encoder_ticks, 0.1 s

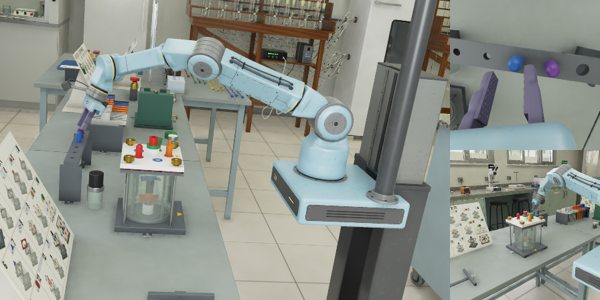R joints 4 66 -37 52 41 66 100, 792 -184 958, 40 12 -91, 30 -96 0, 35. Torso joints 566. Base. Camera 664 1474 1421, -19 -94 -29, -98 16 12
2092,2802,1629,2645,2513,2802,3184,35,566,0,0,2048

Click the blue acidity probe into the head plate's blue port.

2090,2825,1638,2645,2531,2773,3186,35,566,0,0,2048
